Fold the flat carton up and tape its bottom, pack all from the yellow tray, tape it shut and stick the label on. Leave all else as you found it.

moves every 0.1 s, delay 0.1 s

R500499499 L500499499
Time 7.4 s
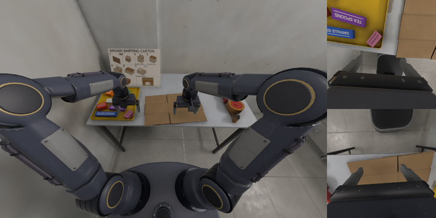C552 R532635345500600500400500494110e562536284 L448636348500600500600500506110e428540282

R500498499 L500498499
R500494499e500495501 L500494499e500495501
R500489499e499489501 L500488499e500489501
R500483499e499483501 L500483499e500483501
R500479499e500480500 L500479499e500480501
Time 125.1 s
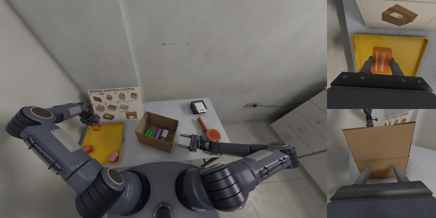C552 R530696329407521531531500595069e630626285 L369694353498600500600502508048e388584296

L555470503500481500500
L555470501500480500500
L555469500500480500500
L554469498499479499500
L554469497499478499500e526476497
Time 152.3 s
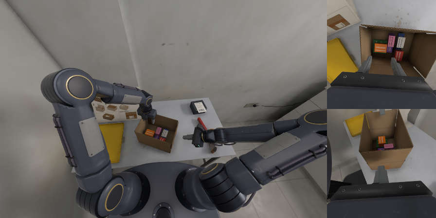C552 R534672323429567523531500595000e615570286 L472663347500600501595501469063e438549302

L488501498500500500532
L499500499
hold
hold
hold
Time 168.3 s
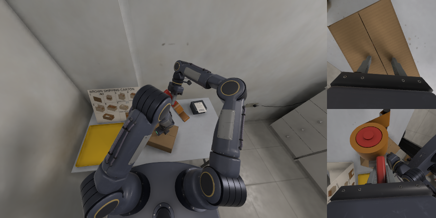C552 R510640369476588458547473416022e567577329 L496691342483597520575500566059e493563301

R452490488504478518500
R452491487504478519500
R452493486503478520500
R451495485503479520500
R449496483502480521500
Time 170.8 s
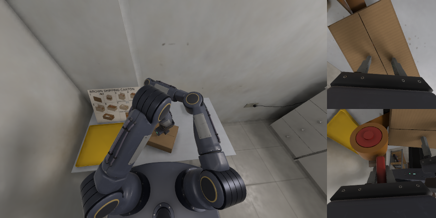C552 R458655350462566435592521468022e538604338 L496691342483597520575500566059e493563301

R506480497
R504475498
R503476498
R503480498
R502485498499500497500
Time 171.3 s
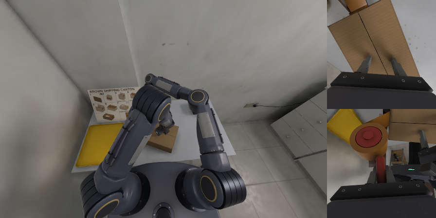C552 R459645350461566436592523468022e543600338 L496691342483597520575500566059e493563301

R502487498
R501488498
R503492498500500501500
R508496496501500503500
R511498496501500503500
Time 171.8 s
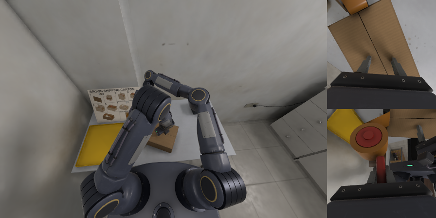C552 R461640349462566435592521468022e542596337 L496691342483597520575500566059e493563301

R510497495501500503500
R511500495501500503500
R512502495502500504500
R513503495502500504500
R513503495501500503500
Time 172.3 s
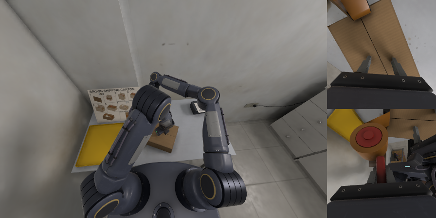C552 R467641347458565436591528468022e552595337 L496691342483597520575500566059e493563301

R509503497
R503503498
R500503498500499499500
hold
hold
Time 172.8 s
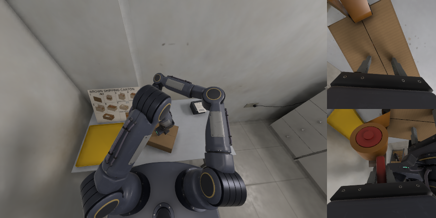C552 R470641346456564437590531469022e558595337 L496691342483597520575500566059e493563301

L496494494500507500503
L494486491500515500506
L494487489500523500500
L493493487500529500504
L493498486500531500500
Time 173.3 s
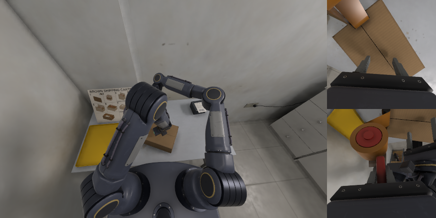C552 R470641346456564437590531469022e558595337 L494688339487597522586500551065e490558299

L493500486500532500504
L494500486500531500500
L494500485500531500503
L493500485500531500500
L493500486500530500504e507501494
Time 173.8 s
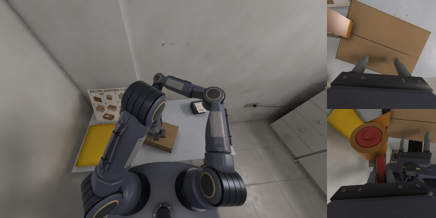C552 R470641346456564437590531469022e558595337 L491687331503597526599500489076e489555296

L494501486500529500500
L494504486500526500500
L496510491500516500500
L498515496500507500500
L499511499
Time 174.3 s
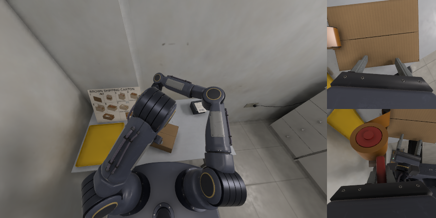C552 R470641346456564437590531469022e558595337 L488690325513597522586500449080e496558293

hold
hold
R511503495501500501500
R523504490502500504500
R531505488502500505500
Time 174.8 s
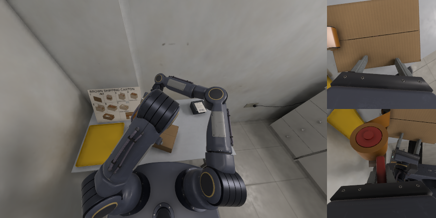C552 R473641346455564438589534469022e561595337 L488691326514596522586500448080e498561294

R532505488502500505500
R532505488502500504500
R534505486502500504500
R536506485502500505500
R537506486501499505500
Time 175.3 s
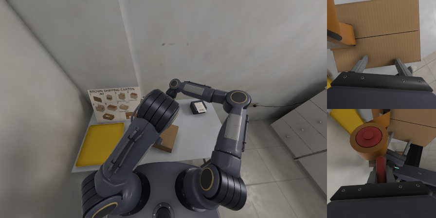C552 R488643340447560441584545471022e582594331 L488691326514596522586500448080e498561294

R537506486501499504500
R538506485502500504500e535504478
R538507485502500504500e534505476
R538507485502500504500e531504475
R536506485501500503500e528505475
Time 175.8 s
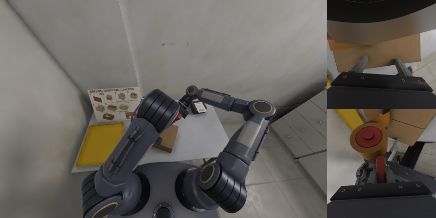C552 R509645333438555443576559473022e603597320 L488691326514596522586500448080e498561294

R537506485501499502500
R537507486501499502500
R538507485501500502500
R537507485501500502500
R537507485501499502500
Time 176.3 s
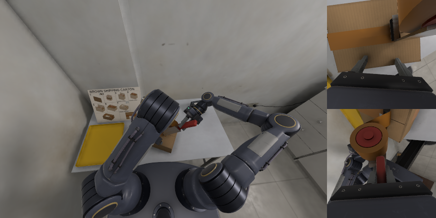C552 R529648326433550445570567475022e618600304 L488691326514597522586500448080e498561294

R535506486501499501500
R533505487500500501500
R529503488500500500500
R524502490500499499500e508503482
R520505491500499499500e508513484
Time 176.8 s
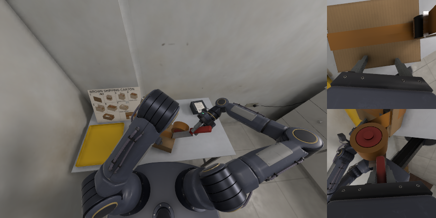C552 R545650321430546446565572477022e627602289 L488691326514597522586500448080e498561294

R517509493500500500500e507515486
R507507497501500502500e504513493
R497505500501500504500
R491504502502500504500
R491505502e501518502
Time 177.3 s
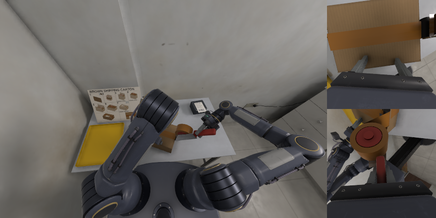C552 R551654318430546446565572477022e630607284 L488691326514597522586500448080e497561294

R494508501502500506500e503528497
R498512500503500508500e503531493
R499515499503501509500
R499515499503501508500
R499515499503500509500e501529492
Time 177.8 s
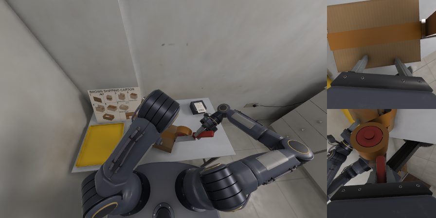C552 R551662318429545446564573477022e630616284 L487692326514597522586500448080e498561295

R498512499e500533492
R490502502501501501500e498517501
R481491505499501495500
R476486507498500491500
R476485507497500491500
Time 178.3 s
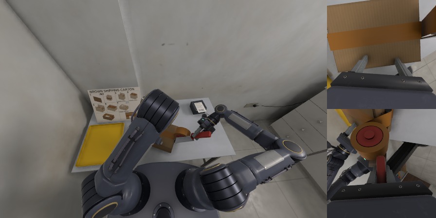C552 R548664319433549445569568476022e629621286 L488691326514597522586500448080e497561295

R476485508497501491500
R479486506497501493500
R492487501499501498500
R509488495501501503500
R520490491
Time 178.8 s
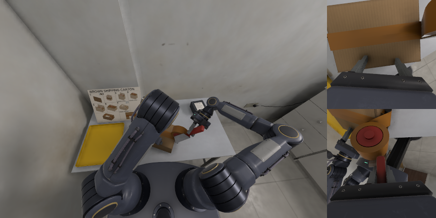C552 R542658321442557442580553473022e624610297 L488691325514597522586500448080e498561294

R521492492
R513494495
hold
R499498499
hold
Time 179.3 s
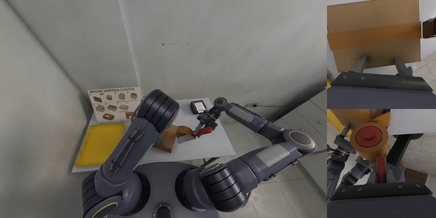C552 R549655319441557442579554473022e628607290 L488691326514597522586500448080e498561294

R499499500499501499500 L498502501
R503501506494504491500 L495487506501498501500
R506502512488508483500 L488470514502495502500
R508503515486510478500 L474466523503489503500
R509504517486511477500 L461471530504484504500
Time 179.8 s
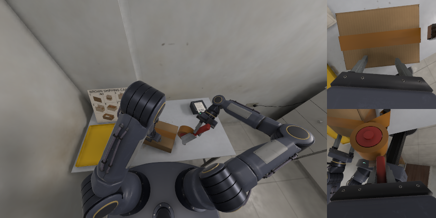C552 R551656321446559440584540463022e625604293 L486686328511597524587502451080e488554294

R511505518487512477500 L452476529503482505500
R511505518488512477500e485490520 L448478522501482505500
R512505518489512476500e484492520 L445479514497482504500
R513506518490513476500 L444480510493483503500
R513508517491514476500 L442480506489483500500
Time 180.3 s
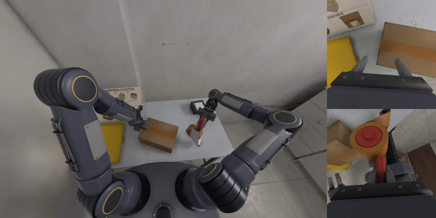C552 R558659332462566435578486439022e617596304 L458671341494597525598510483080e446545297

R513508516492514476500 L445479501486485497500
R513509516493514476500 L449474493486488494500
R513509515494514476500 L455471488487490492500
R514510513495515476500 L473481490492494495500
R515512513495516475500
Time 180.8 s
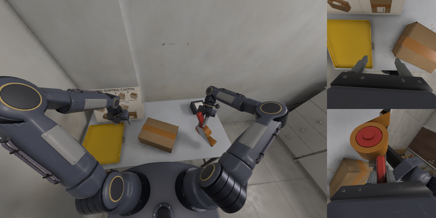C552 R564664340474570434550451428022e609592313 L434659340498600503600502504080e420545285

R515513513496516475500 L500500499499500500500
R515513513496516475500
R514514512497517475500e487506513
R514515511497517475500
R514516510498517475500
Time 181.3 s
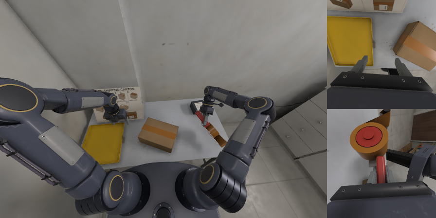C552 R573672348488575435494434425022e601592319 L432658339500600500600500506080e418545284

R514517511499517475500
R514518511499517475500
R514518510500517475500
R513518510500517475500
R513519510501517475500
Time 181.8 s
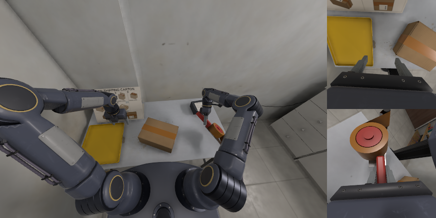C553 R580683354501576436444447436022e594597326 L432658339500600500600500506080e418545283

R512520509501517474500
R512519509502517474500
R511518508503516474500e484520512
R509515507503515477500
R505509504502510485500
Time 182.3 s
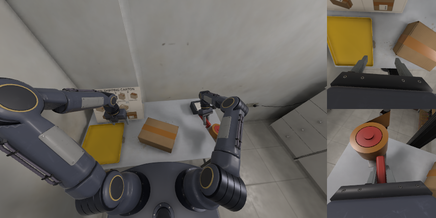C553 R587694360516575436411483458022e586605332 L432658339500600500600500506080e419545283

R501502500500503494500
hold
R500498498
R501500499499500498500
R501511500499503494500
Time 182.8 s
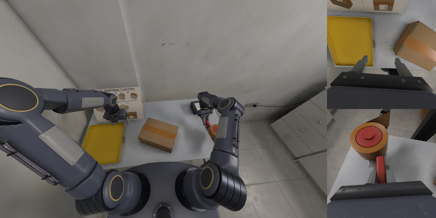C553 R587696361518575437407492463022e584608333 L432658339500600500600500506080e419545284

R501524500500505491500
R501533500
R500533499
R500527498
R500521498500500499526
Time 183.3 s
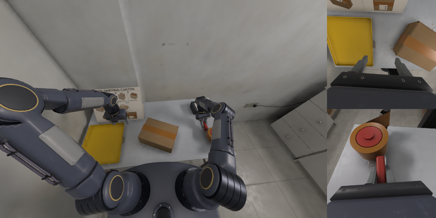C553 R588711361521574436405499468022e579619335 L432658339500600500600500506080e419545284

R500510499
hold
hold
hold
hold
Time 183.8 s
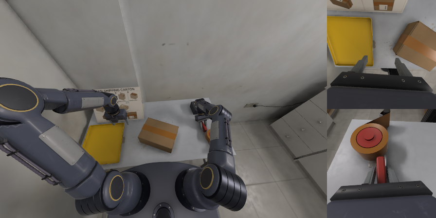C552 R588715361522574437405500468040e578625335 L432658339500600500600500506080e419545284

hold
hold
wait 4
R501499498
hold
hold
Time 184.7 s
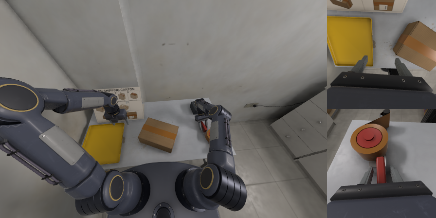C552 R588715361522574436405500468048e578625335 L432658339500600500600500506080e419545284

hold
R500481499
R500464500501500501500
R500460501505496504500
R500469503509491508497e522455488
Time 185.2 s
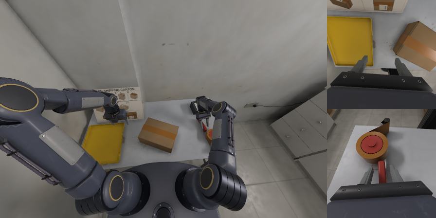C553 R588706361521575437406499467048e580617335 L432658339500600500600500506080e419545284

R502481507517484514500
R503492512523477519500
R504497514527472520500
R504498515527470518494
R504498516527469515500
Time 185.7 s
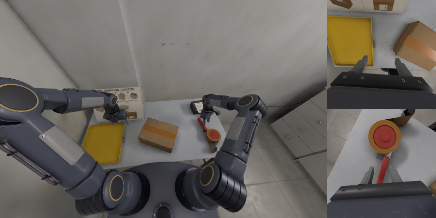C552 R589699366515594471423493437045e596594324 L432658339500600500600500506080e419545284

R504498517528468513496
R503498517530469510500e535497463
R503497516531471508500e534504463
R502497516532473504500
R501496515531478501496
